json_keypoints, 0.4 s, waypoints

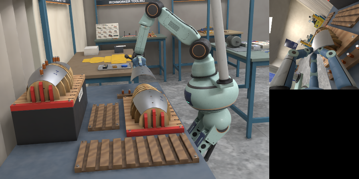R 352 56 177, 1 100 -4, 0 -4 -100, 0, tips 0 -11 145, 5 2 145, -5 2 144. Base. Camera 505 1695 517, -6 -96 -28, -100 8 -5
{"arm": {"points": [350.1, -64.1, 182.4, 351.5, 56.2, 187.0, 351.5, 55.3, 167.1], "thumb": [0.0, -10.6, 145.1], "index": [4.8, 1.7, 144.8], "middle": [-4.8, 1.7, 144.5]}, "base": [0.0, 0.0, 0.000]}

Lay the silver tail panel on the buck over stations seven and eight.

{"arm": {"points": [348.6, 47.4, 173.8, 349.3, 168.3, 192.2, 349.2, 166.3, 144.9], "thumb": [0.0, 12.2, 130.1], "index": [-23.3, -12.9, 119.9], "middle": [22.7, -13.2, 119.9]}, "base": [0.0, 0.1, 0.000]}
